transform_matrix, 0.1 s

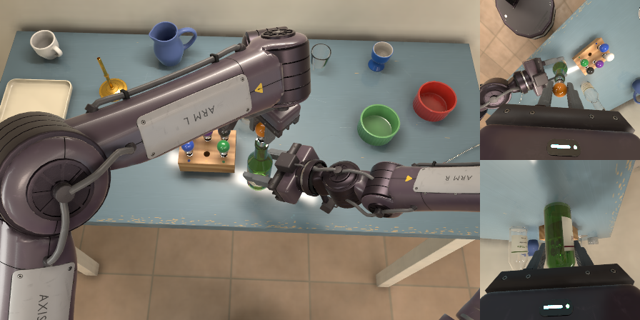R 508 -69 879, 48 70 -52, -83 56 0, 52. L 504 -74 1034, -1 0 -100, 78 62 0, 26. Camera 127 -10 1721, 42 -3 -91, -7 -100 0
right matrix: -0.290 -0.829 0.478 0.508 -0.436 0.559 0.705 -0.069 -0.852 -0.004 -0.524 0.879; gripper: 0.052
left matrix: -0.622 0.783 -0.005 0.504 0.783 0.622 -0.001 -0.074 0.002 -0.005 -1.000 1.034; gripper: 0.026

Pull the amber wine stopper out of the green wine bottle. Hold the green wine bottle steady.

right matrix: -0.295 -0.829 0.475 0.508 -0.438 0.559 0.704 -0.069 -0.849 0.000 -0.529 0.878; gripper: 0.042
left matrix: -0.622 0.783 -0.004 0.505 0.783 0.622 0.000 -0.074 0.003 -0.003 -1.000 1.051; gripper: 0.000
